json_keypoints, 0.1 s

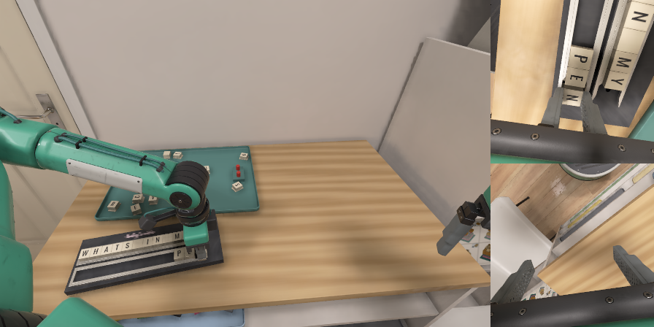R 454 -212 230, 0 0 -100, 0 100 0, 110. L 388 274 40, 1 0 -100, 79 61 0, 25. Base. Head 25 38. Camera 133 36 554, 72 33 -61, 42 -91 0
{"right": {"points": [454.3, -212.6, 350.4, 454.1, -277.5, 230.3, 454.1, -147.5, 230.4]}, "left": {"points": [387.5, 274.2, 160.0, 406.0, 287.6, 40.1, 370.6, 260.3, 39.9]}, "base": [0.0, 0.0, 0.000], "head": [0.435, 0.655]}

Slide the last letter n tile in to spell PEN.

{"right": {"points": [454.1, -211.7, 350.6, 453.9, -276.6, 230.6, 454.0, -146.6, 230.6]}, "left": {"points": [374.0, 291.6, 158.3, 382.2, 298.0, 38.3, 366.3, 285.8, 38.3]}, "head": [0.433, 0.655]}
